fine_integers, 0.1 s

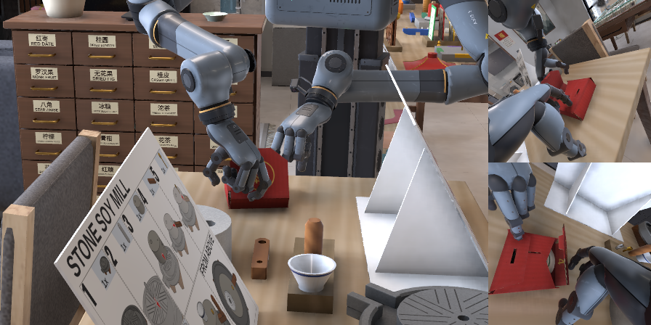R 583 -46 42, -4 -27 -96, 16 95 -27, 37, tips 17 10 114, 27 84 115, 6 44 75, -13 40 67. L 411 15 42, 14 -5 -99, -95 28 -15, 50, tips 17 -1 123, 28 -92 125, 6 -44 75, -13 -40 67. Base. Camera 1903 438 555, -90 -31 -31, -33 94 1
58315,-4594,4179,-2537,-30788,4298,3716,1686,998,11367,2718,8354,11497,560,4373,7527,-1310,4025,6682,41141,1468,4165,-18338,24474,-1902,5014,1650,-127,12337,2767,-9185,12515,560,-4397,7451,-1309,-4011,6693,0,0,0

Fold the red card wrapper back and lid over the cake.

57688,-4847,4714,-1999,-30647,5253,3599,1681,911,11368,2628,8069,11489,560,4366,7479,-1309,4055,6711,41144,1566,3707,-18437,24486,-1668,5021,1656,-87,12311,2765,-9129,12515,560,-4398,7460,-1313,-4010,6702,-4,-1,2
